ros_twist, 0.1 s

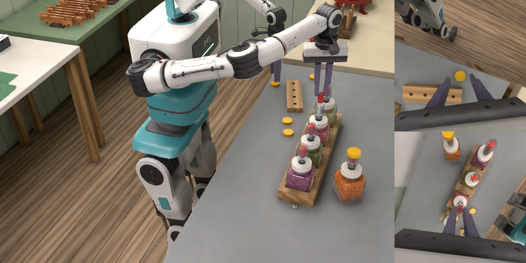R 515 58 235, 0 0 -100, -95 -32 0, 18. L 259 409 52, 0 0 -100, -49 87 0, 60. Base. Camera 744 -1269 1096, -37 71 -61, 91 41 -8

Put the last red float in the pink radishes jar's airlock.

right_twist: {linear: {x: 0.000, y: -0.001, z: -0.110}, angular: {x: 0.00, y: 0.00, z: 0.00}}
right_gripper: {position: 0.000}
left_twist: {linear: {x: 0.000, y: 0.000, z: 0.000}, angular: {x: 0.00, y: 0.00, z: 0.00}}
left_gripper: {position: 0.060}
cmd_vel: {linear: {x: 0.000, y: 0.000}, angular: {z: 0.00}}
